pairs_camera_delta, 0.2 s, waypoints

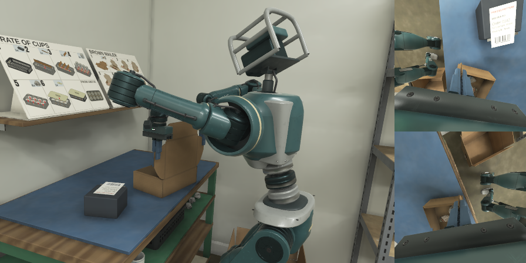R 25 53 1382, -4 98 22, 88 14 -46, 2. L -157 94 1100, -7 98 17, -85 -14 51, 2. Base. Camera 518, 6 -98 -19

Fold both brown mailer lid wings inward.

R: position x=-10 y=-1 z=+3 rotation rx=+0.8 ry=-10.6 rz=-2.0 grip=-2 | L: position x=-12 y=-3 z=+11 rotation rx=-1.0 ry=+16.7 rz=+3.3 grip=-1 | base forward=+0 left=+0 turn_left=+0.0
